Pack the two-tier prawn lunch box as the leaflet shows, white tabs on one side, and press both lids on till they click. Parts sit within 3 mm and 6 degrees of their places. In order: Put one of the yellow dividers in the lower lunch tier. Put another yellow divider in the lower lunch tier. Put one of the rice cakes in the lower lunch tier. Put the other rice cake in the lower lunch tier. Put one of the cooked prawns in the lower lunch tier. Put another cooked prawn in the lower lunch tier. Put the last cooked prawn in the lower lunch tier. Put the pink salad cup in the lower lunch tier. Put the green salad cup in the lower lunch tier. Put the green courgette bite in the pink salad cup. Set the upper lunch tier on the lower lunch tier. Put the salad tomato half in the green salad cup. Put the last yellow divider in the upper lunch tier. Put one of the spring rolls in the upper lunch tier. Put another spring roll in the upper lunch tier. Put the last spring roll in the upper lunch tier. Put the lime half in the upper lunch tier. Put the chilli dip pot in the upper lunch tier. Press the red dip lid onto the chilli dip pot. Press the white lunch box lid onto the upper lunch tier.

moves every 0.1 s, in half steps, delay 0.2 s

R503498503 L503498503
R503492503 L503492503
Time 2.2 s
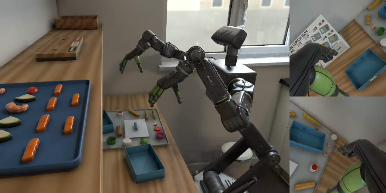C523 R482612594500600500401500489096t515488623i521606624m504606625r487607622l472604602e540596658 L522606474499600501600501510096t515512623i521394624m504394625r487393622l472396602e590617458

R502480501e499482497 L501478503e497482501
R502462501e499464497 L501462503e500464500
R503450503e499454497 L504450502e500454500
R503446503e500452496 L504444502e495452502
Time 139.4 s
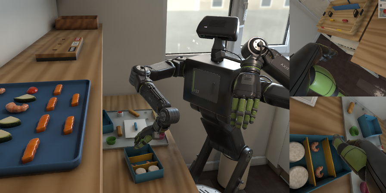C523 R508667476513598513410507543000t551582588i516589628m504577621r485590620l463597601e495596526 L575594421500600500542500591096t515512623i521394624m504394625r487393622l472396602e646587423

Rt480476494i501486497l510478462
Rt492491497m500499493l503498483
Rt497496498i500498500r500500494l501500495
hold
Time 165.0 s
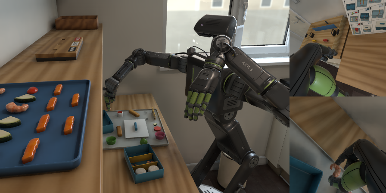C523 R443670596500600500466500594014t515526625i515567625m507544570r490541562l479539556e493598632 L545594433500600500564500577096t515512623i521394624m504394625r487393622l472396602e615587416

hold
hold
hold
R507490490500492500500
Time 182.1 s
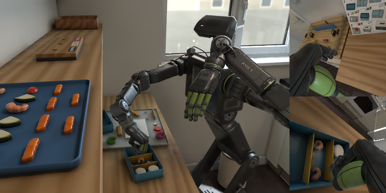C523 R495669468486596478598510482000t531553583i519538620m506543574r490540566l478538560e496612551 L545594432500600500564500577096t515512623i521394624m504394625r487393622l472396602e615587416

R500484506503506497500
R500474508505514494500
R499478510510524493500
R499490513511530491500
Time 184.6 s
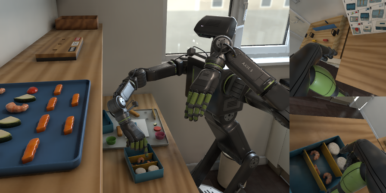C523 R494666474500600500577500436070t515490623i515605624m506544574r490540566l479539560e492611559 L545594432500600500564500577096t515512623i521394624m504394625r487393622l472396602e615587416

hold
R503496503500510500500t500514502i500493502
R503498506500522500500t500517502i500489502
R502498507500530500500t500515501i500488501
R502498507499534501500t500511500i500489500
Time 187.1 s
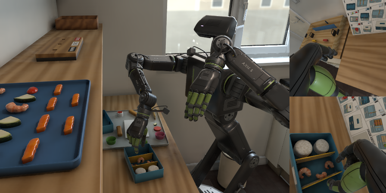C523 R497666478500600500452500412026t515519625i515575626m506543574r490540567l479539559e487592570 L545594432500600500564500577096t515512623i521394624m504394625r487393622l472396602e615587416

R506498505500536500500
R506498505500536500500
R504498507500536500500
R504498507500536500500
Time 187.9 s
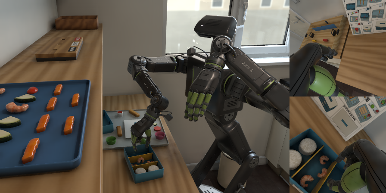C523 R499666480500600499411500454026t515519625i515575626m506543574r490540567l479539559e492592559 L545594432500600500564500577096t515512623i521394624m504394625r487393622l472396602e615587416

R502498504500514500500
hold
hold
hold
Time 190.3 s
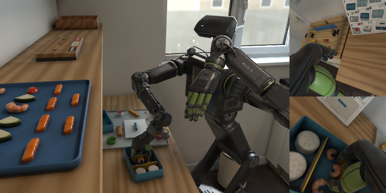C523 R498682478500600500403500474026t515519625i515575626m506543574r490540567l479539559e495614554 L545594432500600500564500577096t515512623i521394624m504394625r487393622l472396602e614587416

Rt500505500i500493500
Rt500505500i500493500
Rt500501499i500496499
Rt500504499i501494498m500500499r500500498l500500499
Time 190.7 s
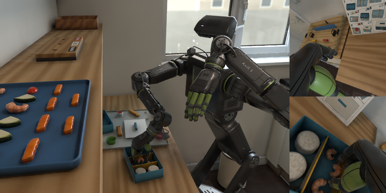C523 R498682478500600500403500474016t515525625i515567626m506543574r490540567l479539559e495614554 L545594432500600500564500577096t515512623i521394624m504394625r487393622l472396602e614587416

Rm500500497r500500497l500500498
Ri501496499r500500497
Rm500500497r500500497l500500498
hold
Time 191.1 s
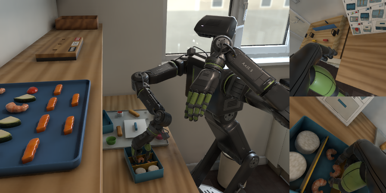C523 R498682478500600500403500474016t515524625i515566626m506544572r490540564l479539558e495614554 L545594432500600500564500577096t515512623i521394624m504394625r487393622l472396602e614587416

hold
hold
hold
hold
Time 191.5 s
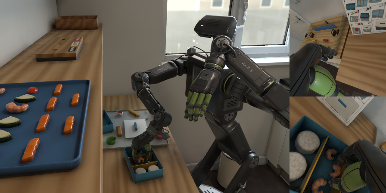C523 R498682478500600500403500474016t515524625i516566626m506544570r490540562l478539556e495614554 L545594432500600500564500577096t515512623i521394624m504394625r487393622l472396602e614587416

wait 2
R501492501
R503486500
R503474500
R501462501
R500454503
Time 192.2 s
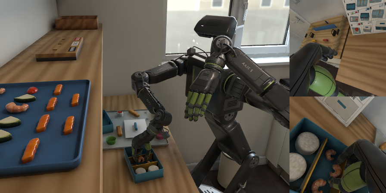C523 R498680477500600501403500474016t515524625i516566626m506544570r490540562l478539556e495612554 L545594432500600500564500577096t515512623i521394624m504394625r487393622l472396602e614587416

R502454504t502504499m500500499r500501499l501501499
R500454503500502500500
R501458501
R501474501
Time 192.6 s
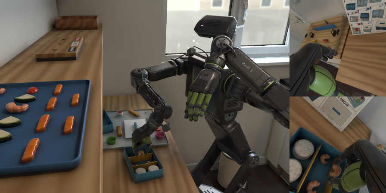C523 R498671477500600500403500474016t515524625i516566626m506544570r490541562l479540556e494609555 L545594432500600500564500577096t515512623i521394624m504394625r487393622l472396602e614587416

R501490501
hold
hold
R495498531504494501500e489484517
R489496558510486504500e477482542
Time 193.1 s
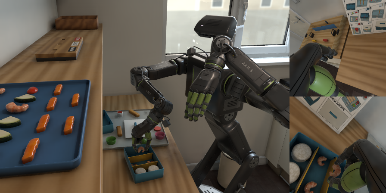C523 R498667477500600500403500475016t516524624i516566626m506544569r490541561l479540555e494606555 L545594432500600500564500577096t515512623i521394624m504394625r487393622l472396602e614587416

R486496574514484505500t499504499e475482550
R486498580517484505500
R486498580517482505500
R486496577516482507500
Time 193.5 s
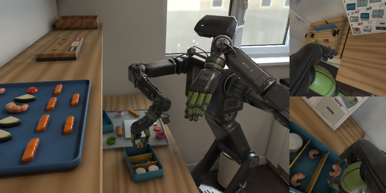C523 R496667490496600509406500466016t516524624i516566626m506544569r490541561l479540555e489602565 L545594433500600500564500577096t515512623i521394624m504394625r487393622l472396602e614588416

R486498580516482507500
R486498580516482507500e486480558
R486498580514482508500e489476558
R486498580514484508500e492476558
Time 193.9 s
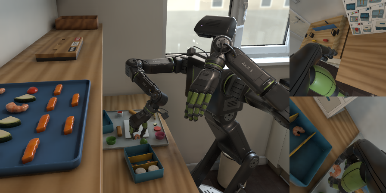C523 R492667507489598519412500453016t515524624i516566626m506544569r490541561l479540555e485599578 L545594432500600500564500577096t515512623i521394624m504394625r487393622l472396602e614587416

R489498580516484509500
R489498580516482509500
R487500575515484511500
R490506567517486514500
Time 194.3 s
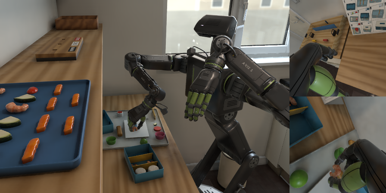C523 R489666525480594528419500442016t515524624i516566626m506544569r490541561l479540555e484594592 L545594432500600500564500577096t515512623i521394624m504394625r487393622l472396602e615587416

R496514540522492518500
R500522511526498522500e499504436
R506522497525500520500e503510421
R504516496520500516500
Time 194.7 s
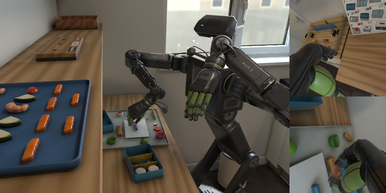C523 R486668536468588536424499435016t515524624i516566626m506544569r490541561l479540555e484594595 L545594433500600500564500577096t515512623i521394624m504394625r487393622l472396602e615587416

R503510500512500511500
hold
hold
hold
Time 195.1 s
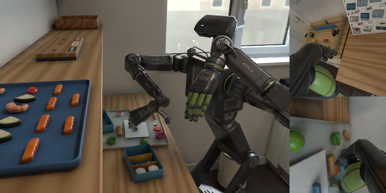C523 R486672536458576549424500435016t515524624i516566626m506544569r490541561l479540555e484597582 L545594432500600500564500577096t515512623i521394624m504394625r487393622l472396602e615587416

R507514498
R511530494
R513534495
R510528498
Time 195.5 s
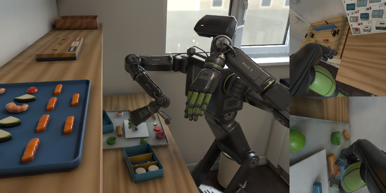C523 R487674535458577549424500435016t515524624i516566626m506544569r490541561l479540555e485600580 L545594433500600500564500577096t515512623i521394624m504394625r487393622l472396602e615587416

R506522500
R503514503t501503500i500497500
Rt500501500i500499500
Rt500499500i500501500
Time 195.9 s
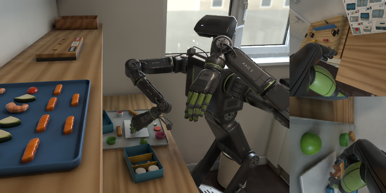C523 R489680534458577549424500435016t515524624i516566626m506544569r490541561l479540555e485604578 L545594432500600500564500577096t515512623i521394624m504394625r487393622l472396602e615587416

Rt500497500i500503500
Rt500495500i500505500
hold
Rt500499500i500504500m500500502r500500502l500500502
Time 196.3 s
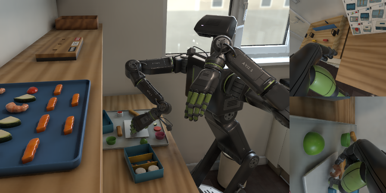C523 R489681535458577549424500435018t515523624i515568626m506544569r490541561l479540555e485604578 L545594432500600500564500577096t515512623i521394624m504394625r487393622l472396602e615587416

hold
Ri500501499m500500502r500500502
Rm500500502r500500502l500500502
Rm500500502r500500502
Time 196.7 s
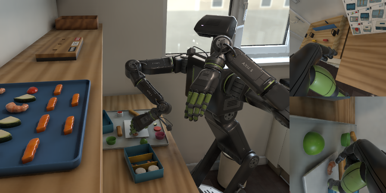C523 R489681535458577549424500435024t515520624i516573626m506543571r490541563l479540557e485604578 L545594432500600500564500577096t515512623i521394624m504394625r487393622l472396602e615587416

Rm500500503l500499501
Rr500499501l500499501
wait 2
R501478501
R501458501499502499500e497470506
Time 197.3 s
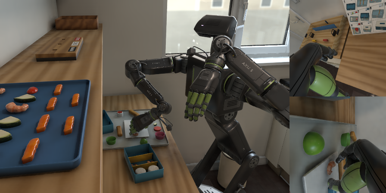C523 R489680535458577549424500435023t515520624i516573625m506543574r490540566l478539559e485604578 L545594432500600500564500577096t515512623i521394624m504394625r487393622l472396602e615587416

R502458504494508495500
R500470506487514491500
R500480508484518488500
R500486508480522487500
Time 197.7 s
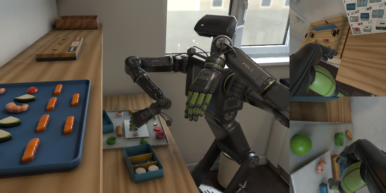C523 R489674535462579548422500438023t515520624i516573625m506543574r490540566l478539559e484599580 L545594432500600500564500577096t515512623i521394624m504394625r487393622l472396602e615587416

R500490508480524487500
R502490510478524488500
R502490510477524489500
R502490510477522489500
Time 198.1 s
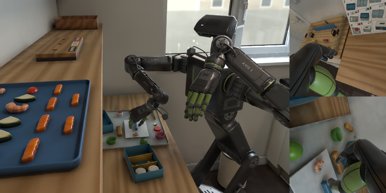C523 R490671536480590539411500454023t515520624i516573625m506543574r490540566l478539559e483600590 L545594432500600500564500577096t515512623i521394624m504394625r487393622l472396602e615587416

R502490510478522491500e500502533
R503492511477524492500e501502531
R502490510476524494500
R503490511476522494500
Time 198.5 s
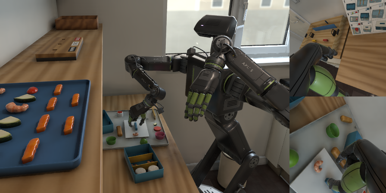C523 R490669537492596525404500470023t515520624i516573625m506543574r490540566l478539559e484601598 L545594432500600500564500577096t515512623i521394624m504394625r487393622l472396602e615587416

R503492511476522494500
R503492511476522497500
R502492510480520498500
R503494508484516499500
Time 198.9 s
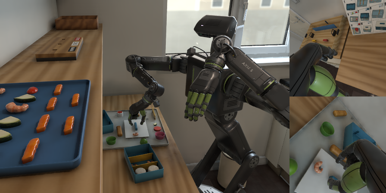C523 R491668538499600508401500487023t515520624i516573625m506543574r490540566l478539559e484603606 L545594432500600500564500577096t515512623i521394624m504394625r487393622l472396602e615587416

R503498506490510499500
hold
hold
R475494512
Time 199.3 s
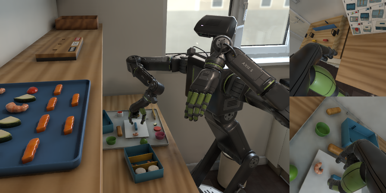C523 R491667539500600500400500495023t515520624i516573625m506543574r490540566l478539559e485605609 L545594432500600500564500577096t515512623i521394624m504394625r487393622l472396602e615587416

R449492526
R429490535500498500500e516480559
R416490540e519478562
R412490541
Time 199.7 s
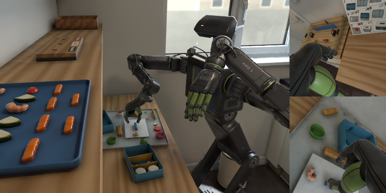C523 R482666543500600500400500495023t515520624i516573625m506543574r490540566l478539559e487602617 L545594432500600500564500577096t515512623i521394624m504394625r487393622l472396602e615587416

R412490541499498501500
R412488541499498501500
R416490540
R430496534
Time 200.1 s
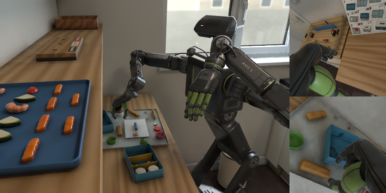C523 R462665551500600500400500493023t515520624i516573625m506543574r490540566l478539559e492600629 L545594433500600500564500577096t515512623i521394624m504394625r487393622l472396602e615587416

R449502526
R474502514
hold
hold
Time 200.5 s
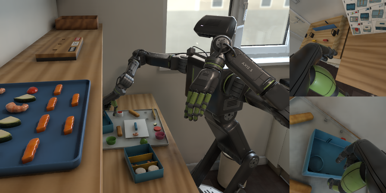C523 R450665557500600500400500493023t515520624i516573625m506543574r490540566l478539559e494600632 L545594433500600500564500577096t515512623i521394624m504394625r487393622l472396602e615587416

hold
hold
hold
R503500500500498500500
hold
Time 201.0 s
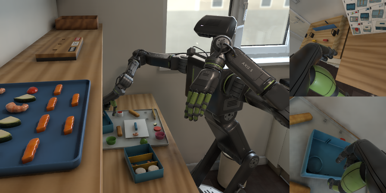C523 R450665557500600500400500494023t515520624i516573625m506543574r490540566l478539559e494600632 L545594433500600500564500577096t515512623i521394624m504394625r487393622l472396602e615587416

hold
hold
B498503500
B491511500
B481521500
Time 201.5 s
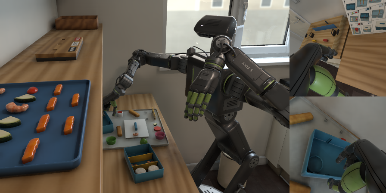C523 R450665557500600500400500493023t515520624i516573625m506543574r490540566l478539559e494601632 L545594433500600500564500577096t515512623i521394624m504394625r487393622l472396602e615587416

B471531501
B465538501
B462543501
B461543501
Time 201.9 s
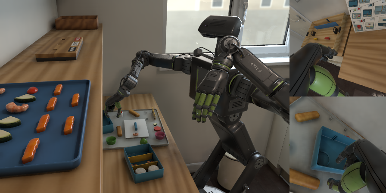C523 R463665551500600500400500492023t515520624i516573625m506543574r490540566l478539559e509600626 L557594428500600500564500577096t515512623i521394624m504394625r487393622l472396602e632588410

B464540500
B470533500
B478524500
B488514501
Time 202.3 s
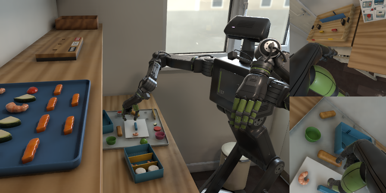C523 R486664541500600501400500492023t515520624i516573625m506543574r490540566l478539559e531601616 L582594417500600500564500577096t515512623i521394624m504394625r487393622l472396602e652587400

hold
hold
hold
hold
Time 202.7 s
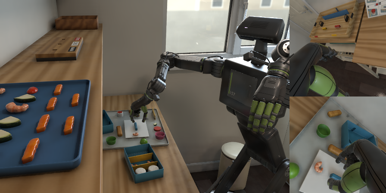C523 R493665538500600500400500492023t515520624i516573625m506543574r490540566l478539559e535601614 L588594415500600500563500577096t515512623i521394624m504394625r487393622l472396602e656587399

hold
hold
hold
hold
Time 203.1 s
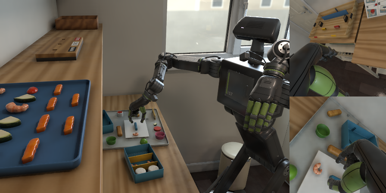C523 R492665538500600500400500492023t515520624i516573625m506543574r490540566l478539559e535601614 L587594415500600500563500577096t515512623i521394624m504394625r487393622l472396602e657587399

hold
hold
R501506499t500503500i500499500
R500512497t500504500i500497500m500500498r500501498l501500499
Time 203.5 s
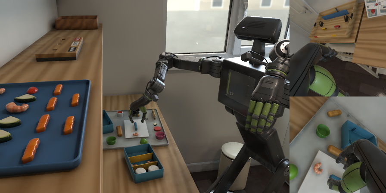C523 R492665538500600500400500492023t515520624i516573625m506543574r490540566l478539559e535601614 L587594415500600500563500577096t515512623i521394624m504394625r487393622l472396602e657587399

R500510497t500502500i500499500m500500499r500501500l501500500
Rt500503500i500497500m500500498r500500499l500500499
Rt500498500i499500500m500500501r500500501l500500501
hold
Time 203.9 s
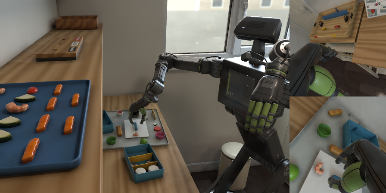C523 R491667538500600500400500492019t515523624i516572625m506543573r490541565l479539559e534601613 L587594415500600500563500577096t515512623i521394624m504394625r487393622l472396602e657587399

R500500500
R494520486
R489542473
R492550476500498500500
R495548487
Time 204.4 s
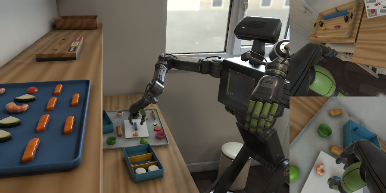C523 R490671535500600500400500492021t515521624i515572625m506543574r490540566l479539560e532604609 L587594415500600500563500577096t515512623i521394624m504394625r487393622l472396602e657587399

R500538497
R501526501
R501512501499500501500
hold
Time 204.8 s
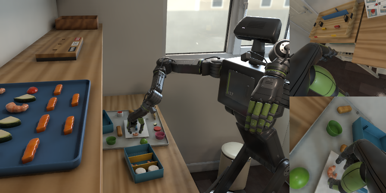C523 R489680533501600500400501491021t515521624i515572625m506543574r490540566l479539560e532607607 L587594415500600500563500577096t515512623i521394624m504394625r487393622l472396602e657587399

hold
hold
L501498501
R500498503t500505500i500496500
hold
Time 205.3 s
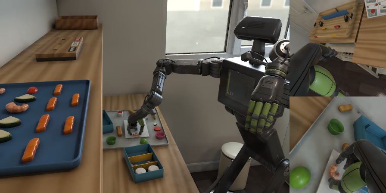C523 R489681533500600500400500491021t515521624i515572625m506543574r490540566l479539560e532608607 L587594415500600500563500577096t515512623i521394624m504394625r487393622l472396602e657587399

Rt500505500i500496500
Rt500505500i500496500
Ri500496500
Rt500501500i500499500
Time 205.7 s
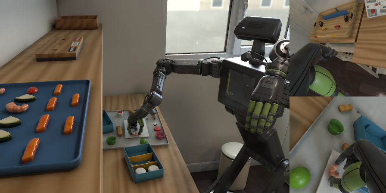C523 R489681533500600500400500491015t515526625i515568625m506543574r490540566l479539560e532608607 L587594415500600500563500577096t515512623i521394624m504394625r487393622l472396602e657587399

Rt501504499i501496499m500500499r500500499l500500499
R501498501t500504499m500500497r500500497l500500497
R501488501t500505499i500495499
R501476501m500500497r500500497e499482501
R501460501t500504499i500496499l500501499
R503452500
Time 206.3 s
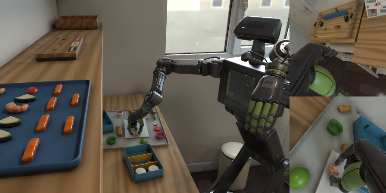C523 R489679533500600500400500491014t515527625i515567625m506543571r490540563l478539557e532607607 L587594415500600500563500577096t515512623i521394624m504394625r487393622l472396602e657588399

R503466500
R501486501
hold
Ri500497500
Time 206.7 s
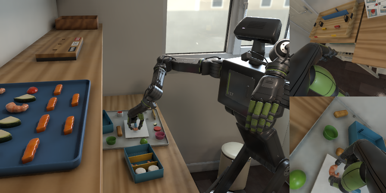C523 R489672533500600500400500491014t515526624i515567625m506543570r490540562l478540556e532604608 L587594415500600500563500577096t515512623i521394624m504394625r487393622l472396602e657588399

R501496499
R504478487500504500500
R508462469500510500500
R514470436500518500500
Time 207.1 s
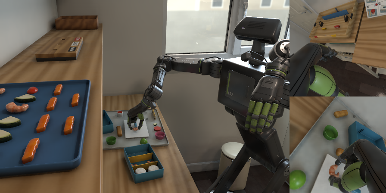C523 R489672532500600500400500492014t515527624i515568626m506543570r490540562l478540556e532604608 L587594415500600500563500577096t515512623i521394624m504394625r487393622l472396602e657588399

R516486408500524500500e469496393
R520496395500526500500
R521496393500528500500
R522498395500530500500
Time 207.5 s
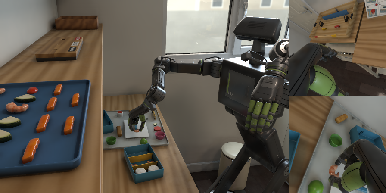C523 R492667517500600500400500506014t515527624i515568626m506543570r490540562l478540556e527602594 L587594415500600500563500577096t515512623i521394624m504394625r487393622l472396602e657588399

R521496396500528500500e507512367
R520498398499528501500e519506369
R518496399500528503500
R517496412501524501500
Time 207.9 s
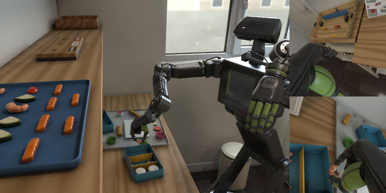C523 R496667490501600500405501531014t515527624i515568626m506543570r490540562l478540556e527605559 L587594415500600500563500577096t515512623i521394624m504394625r487393622l472396602e657587399

R514496430499518501500
R507498463499510501500
hold
R500498506
